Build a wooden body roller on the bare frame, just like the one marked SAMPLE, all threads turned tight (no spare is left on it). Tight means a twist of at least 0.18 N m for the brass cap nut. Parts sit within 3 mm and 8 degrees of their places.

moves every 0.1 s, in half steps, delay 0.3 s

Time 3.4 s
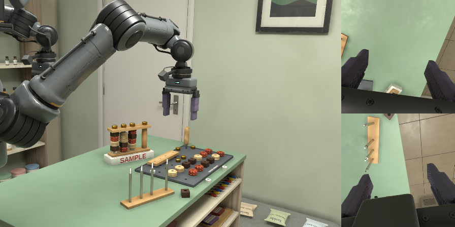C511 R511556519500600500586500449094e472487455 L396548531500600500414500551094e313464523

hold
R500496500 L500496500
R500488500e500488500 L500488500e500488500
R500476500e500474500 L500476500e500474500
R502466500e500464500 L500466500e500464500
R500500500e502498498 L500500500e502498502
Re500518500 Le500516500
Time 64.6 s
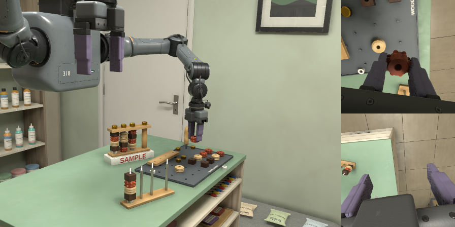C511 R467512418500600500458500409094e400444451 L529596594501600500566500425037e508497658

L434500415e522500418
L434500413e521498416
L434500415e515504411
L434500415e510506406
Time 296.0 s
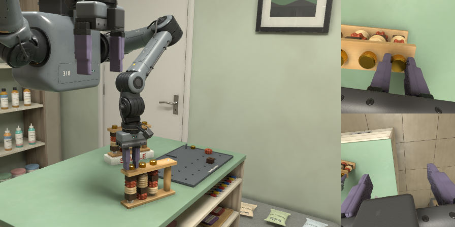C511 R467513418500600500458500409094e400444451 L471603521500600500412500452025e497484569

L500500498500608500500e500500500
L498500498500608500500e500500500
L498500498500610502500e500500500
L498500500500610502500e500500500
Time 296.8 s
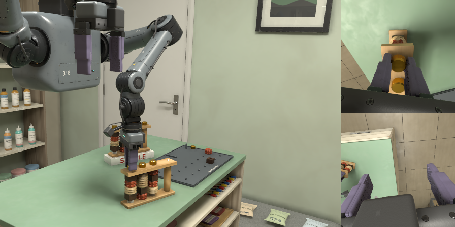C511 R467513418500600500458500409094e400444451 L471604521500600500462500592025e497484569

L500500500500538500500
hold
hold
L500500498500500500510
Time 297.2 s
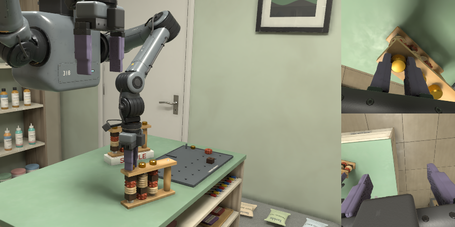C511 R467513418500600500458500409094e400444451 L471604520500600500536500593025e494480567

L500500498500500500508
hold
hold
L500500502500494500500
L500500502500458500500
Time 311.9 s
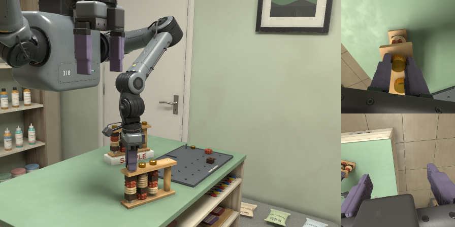C511 R467513418500600500458500409094e400444451 L471604520500600500472500596025e497485569

L500500500500538500500
L500500500500508500500
hold
L500500500500500500500
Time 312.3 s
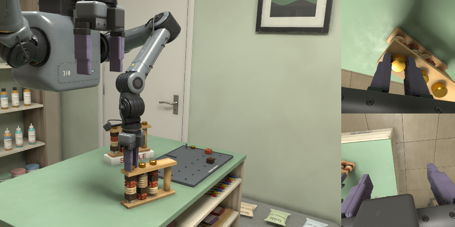C511 R467513418500600500458500409094e400444451 L471604520500600500540500592025e494481567

L500500500500500500510
L500500500500500500508
hold
hold
hold
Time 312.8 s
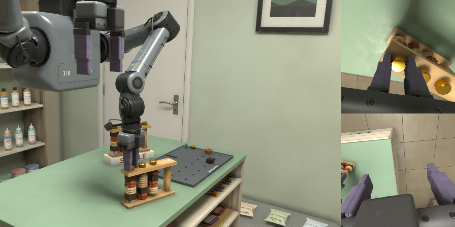C511 R467513418500600500458500409094e400444451 L471604520500600500548500588025e494481567

hold
L500500500500492500500
L500498500500476500500
L500498500500448500500
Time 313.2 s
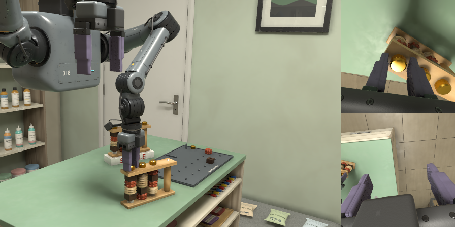C511 R467513418500600500458500409094e400444451 L471604520500600500548500588033e494481567

L498500500500418500500
L500502500500400500500
L500500500500394500500
L500500500500394500500
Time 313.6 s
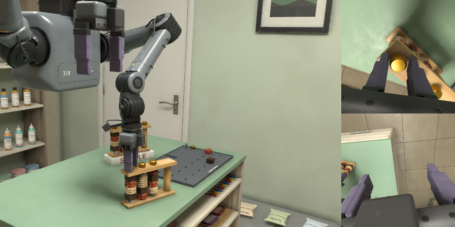C511 R467513418500600500458500409094e400444451 L471604520500600500521500598033e496482568

L500500500500394500500
L500500500500394500500
L500500500500394500500
L500500500500392500500
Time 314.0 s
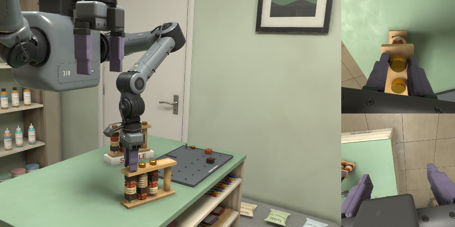C511 R467513418500600500458500409094e400444451 L471604520500600500443500582033e500490572

L500500500500392500500
L500500498500394498500e503524505
L498500498500394500500
L498502500500394500500
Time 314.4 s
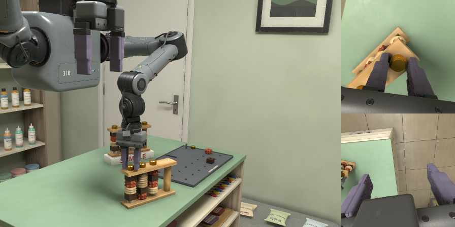C511 R467513418500600500458500409094e400444451 L471604520499600500401499514033e504498576

L502502502502394500500
L500500500500394500500e500502498
L500500500500392500500
L500498500500394500500e500500498
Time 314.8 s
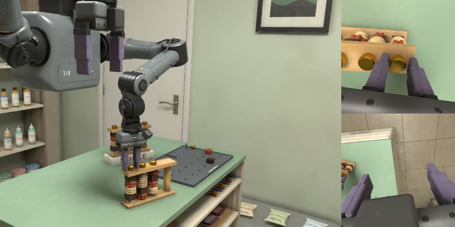C511 R467513418500600500458500409094e400444451 L471604520500600500422500437033e505504578

L500500502500394500500e499502496
L500500500500394500500e499490496
L500502500500392500500
L500500500502394500500e499504496
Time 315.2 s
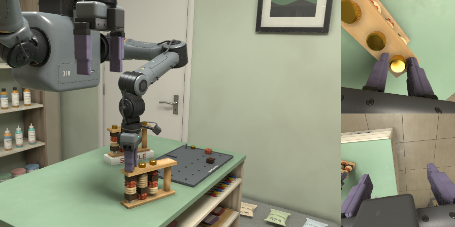C511 R467513418500600500458500409094e400444451 L471604520500600500483500401033e505506578

L500500500500394500500e499498496
L500498498500394500500e499494496
L500500502500394500500e500496500
L500500500500392500500e500506500
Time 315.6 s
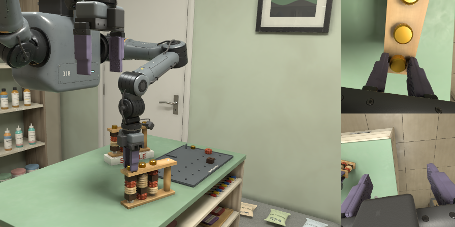C511 R467513418500600500458500409094e400444451 L471604520500600500568500427033e505506578

L500500500500392500500e500500500
L500500500500418500500
L500500502500462500500
hold
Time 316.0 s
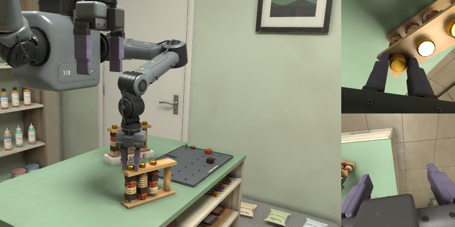C511 R467512418500600500458500409094e400444451 L470604520500600500600500501033e505506578

hold
L500500498500500500467
hold
L500500500
hold
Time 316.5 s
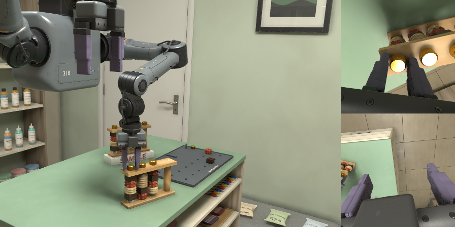C511 R467513418500600500458500409094e400444451 L471604520500600500596500528033e505506578

hold
hold
L500502500500510500500e499494496
L500504500500526500500e497488493
L500506500500550500500
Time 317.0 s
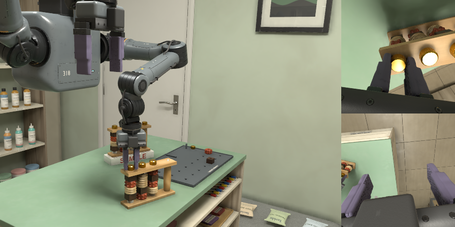C511 R467513418500600500458500409094e400444451 L471604520500600500596500528025e505506578

L500506500500578500500
L500506500500596500500
L500506500500602500500e494466489
L502506500500604500500
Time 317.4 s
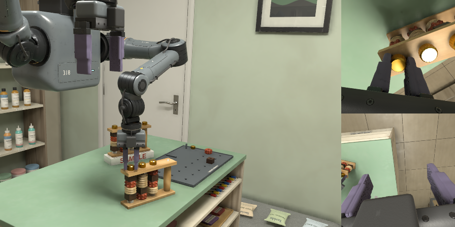C511 R467512418500600500458500409094e399444450 L471604520500600500600500507025e505504577

L502504500500604500500
L502504500500602498500
L502504500498604498500e486468486
L502504500498604500500
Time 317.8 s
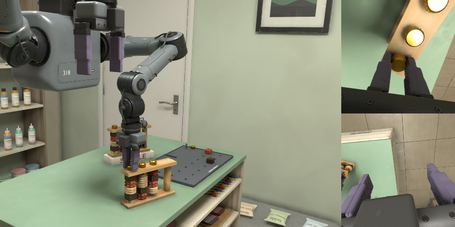C511 R467513418500600500458500409094e399444450 L470604520499600500577500437025e503497575

L502504500500602500500
L502504500500602500500e479466481
L502504500500604500500
L502504500498604498500e489490490
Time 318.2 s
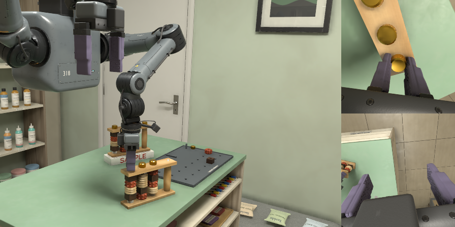C511 R467513418500600500458500409094e400444451 L470604520500600500510500400025e501491572

L502504500498604500500e500504500
L502504498500604500500e502506500
L502504498500602500500e497498495
L500504498500602500500e497498495
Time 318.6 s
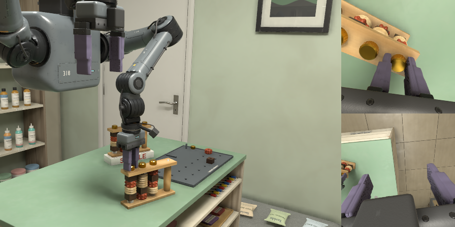C511 R467513418500600500458500409094e400444451 L470604520500600500436500423025e497485570

L500504498498604500500e502506500
L500504498498604500500e500502500
L500502500500604500500e500502500
L500502500500580500500
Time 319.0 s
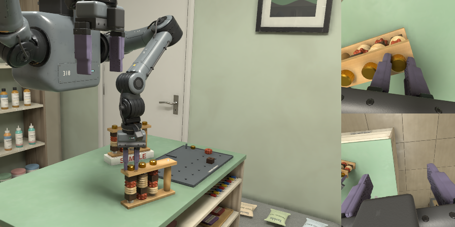C511 R467513418500600500458500409094e400444451 L471604521500600501400500490025e497484569

L500500500500538500500
hold
L500500500500502500500
hold
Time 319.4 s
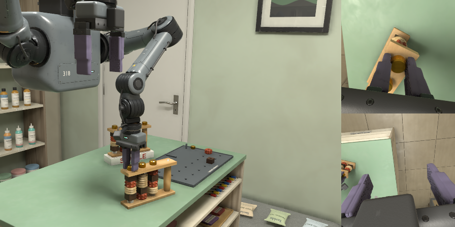C511 R467513418500600500458500409094e400444451 L470604520500600500418500558026e497485569

hold
L500502500500516500500
L500502500500538500500e506510503
L500502500500568500500e506510503
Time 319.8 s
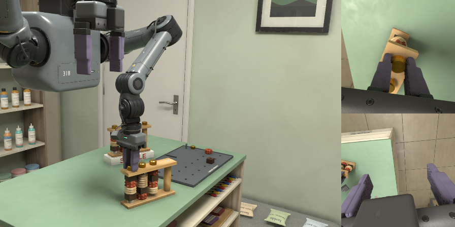C511 R467513418500600500458500409094e400444451 L470604520500600500421500562025e497484569

L500502500500594500500e502506500
L502502500500606500500e498502498
L502502500500608500500e500502500
L500500500500608500500
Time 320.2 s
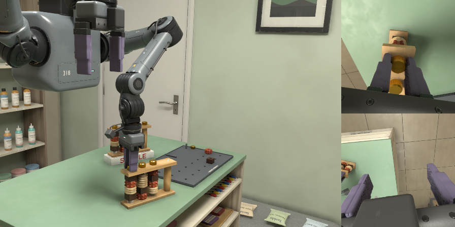C511 R467513418500600500458500409094e400444451 L470605520500600500450500587026e497485569

L500500500500602500500
L500500500500564500500
hold
hold
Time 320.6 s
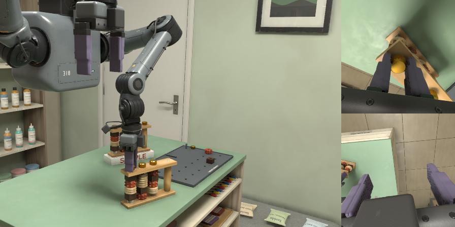C511 R467513418500600500458500409094e400444451 L471605520500600500529500596026e496484569

hold
L500500500500500500511
hold
hold
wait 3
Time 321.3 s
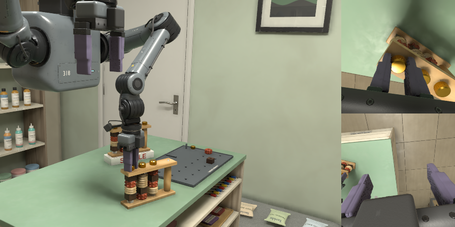C511 R467513418500600500458500409094e400444451 L471605520500600500546500589025e495482567

hold
hold
L502474502500498500500
L504450511500494500500
L513458534500482500500
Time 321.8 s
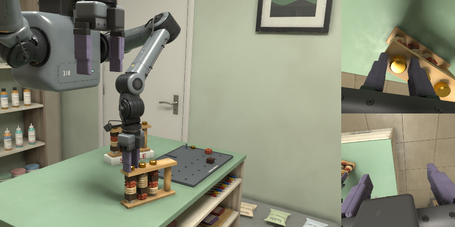C511 R467513418500600500458500409094e400444451 L471605520500600500546500589036e495482567

L522482558502470500500
L525498566502466500500
L527506567500464500500
L527510567500464500500
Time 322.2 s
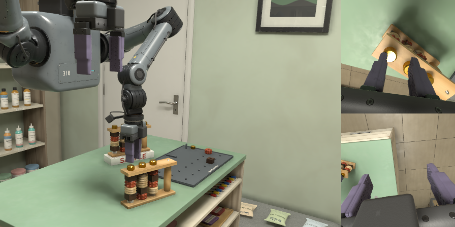C511 R467513418500600500458500409094e400444451 L473597526500600500537500593036e497476573

L527510567500466500500
L525510566500466500500
L527512567500464500500e530516567
L527510565500464500500e536534584
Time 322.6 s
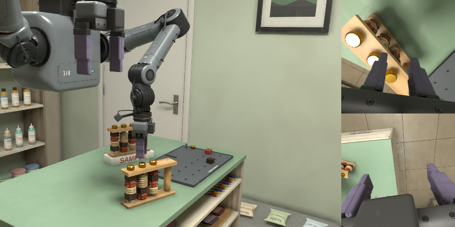C511 R467513418500600500458500409094e400444451 L479598541500600500510500600036e504476585

L525510566500464500500e535548594
L525510566500464500500e528554599
L527512567502464500500e521554602
L527512567502466500500e510546595
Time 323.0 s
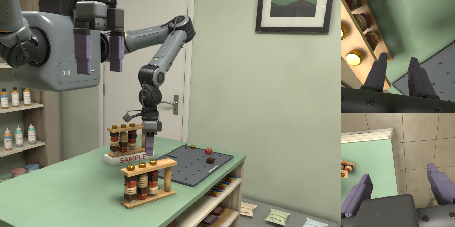C511 R467513418500600500458500409094e399444451 L484600555500600500482500598036e511481601

L525510564500466500500e501530591
L525510564500464500500e494530594
L527512567500464500500e487530589
L527510567500466500500
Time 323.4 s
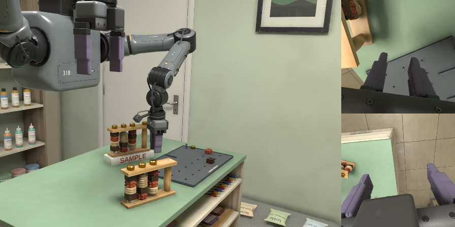C511 R467513418500600500458500409094e399444451 L490603570500600500456500590036e516492623

L527510567500466500500e478522584
Re498496498 L527510567500464498500e471528585
L525512566500464500500
L524512568502464500500
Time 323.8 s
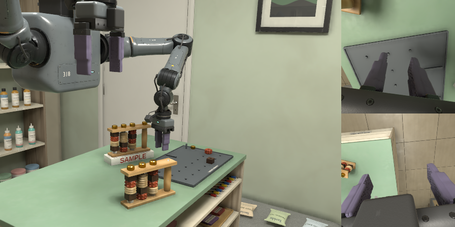C511 R467513418500600500458500409094e400445451 L496605585500600500433500575036e513497644

L527508565500464500500
L527510565500464500500e455516570
L527510567500466500500e452520566
L527510567500466500500
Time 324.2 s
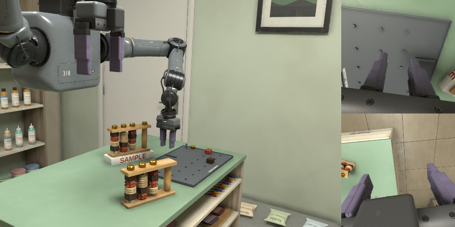C511 R467512418500600500458500409094e400444451 L502608600500600500415500553036e506502662

L527510567500464498500
L525510564500464498500
L525512564500464500500
L527510567500466500500
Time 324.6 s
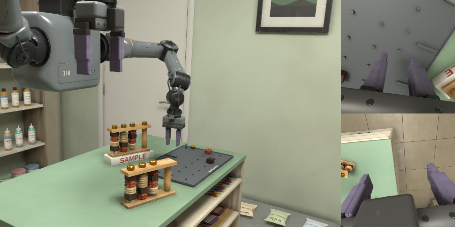C511 R467513418500600500458500409094e400444451 L508610615500600500404500528036e496505677

L527510567502466500500
L527510567502464500500
L527510565500464500500
L525510566500464500500
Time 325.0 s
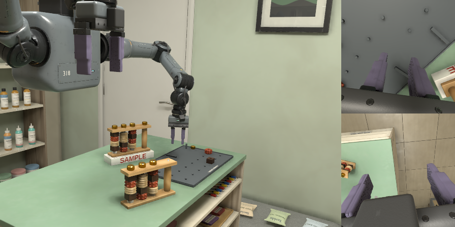C511 R467513418500600500458500409094e400444451 L513612628500600499400500504036e486506686

L525510566500464500500
L527510567500464498500
L527510567500466498500
L527510567500466500500
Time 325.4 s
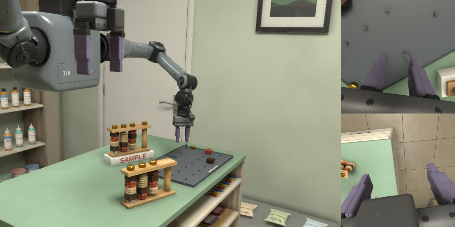C511 R467513418500600500458500409094e400444451 L519614644499600500404499473036e479507691

L527510565500464500500
L527510565500464500500
L525510566502464500500
L527512567502464500500
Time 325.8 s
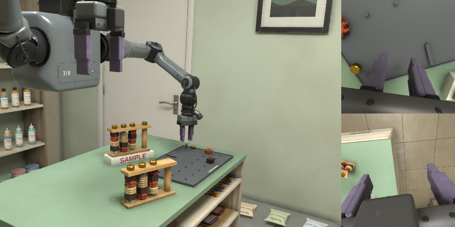C511 R467513418500600500458500409094e400444451 L525617659500600499415500448036e475507694

L527514565500466498500
L525516564500466498500
L521520560500468500500
L518526543500478500500
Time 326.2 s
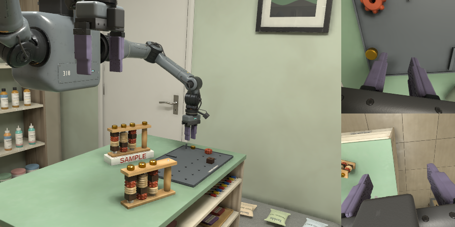C511 R467513418500600500458500409094e400444451 L531619672499600500430499429036e474507694

L512528526500486500500
L504520513
L501506504
hold
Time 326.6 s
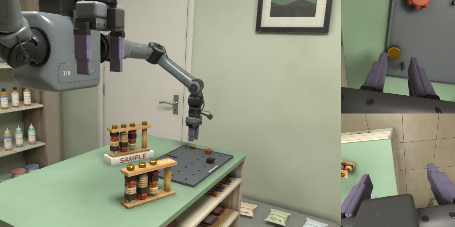C511 R467513418500600500458500409094e400444451 L536624685500600499449499414036e477508692

hold
L500520498
L500540500
L500544500
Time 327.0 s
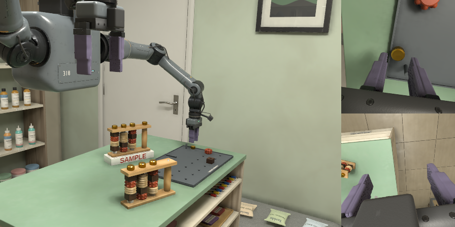C511 R467513418500600500458500409094e400444451 L536626687500600500450499413036e479509691

L500536500
L500520500500498498500
hold
hold
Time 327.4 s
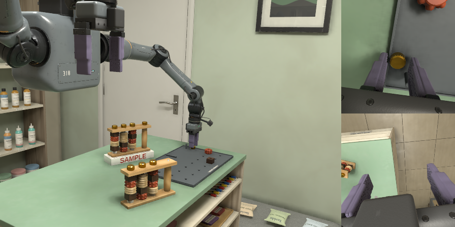C511 R467513418500600500458500409094e400444451 L536633686499600500450499413036e482511688

L500500500500500500464
hold
L500500500
hold
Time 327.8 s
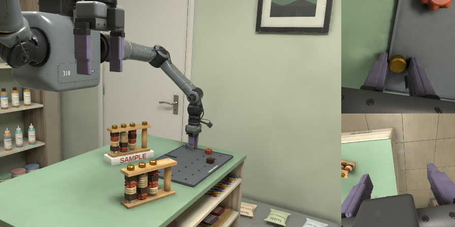C511 R467513418500600500458500409094e400444451 L536635686500600500451500413036e483512688

hold
hold
hold
hold
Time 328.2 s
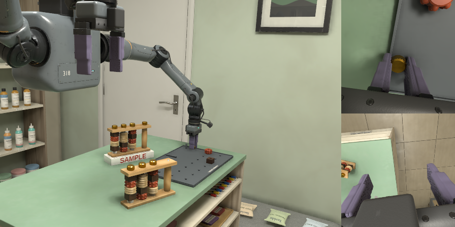C511 R467513418500600500458500409094e400444451 L536635687500600500451500413025e483512688

L498472498
L499444492500498500500
L496436473500484500500
L490446448500470502500
L485462435500464502500
L485474435500464500500
